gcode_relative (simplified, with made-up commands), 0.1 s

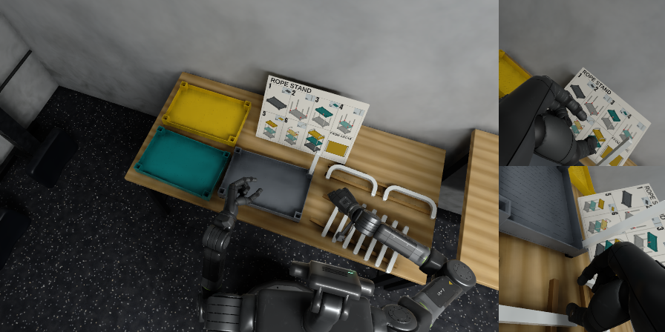R 519 -145 95, 34 -7 -94, 69 69 20, 15, tips 16 26 124, 15 69 126, 7 44 74, -10 41 66, -22 39 59. L 473 171 319, 53 -82 -22, -85 -51 -13, 13, tips 15 -27 124, 15 -66 126, 6 -44 75, -10 -40 66, -22 -39 60. Base. Camera 43 155 1437, 41 4 -91, 8 -100 0

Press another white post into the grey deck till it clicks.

T1 G91 G1 X-7.1 Y-2.1 Z-1.5 A-4.8 B-2.1 C4.1 S15.4
T2 G91 G1 X0.0 Y0.0 Z0.0 A0.0 B0.0 C0.0 S13.2
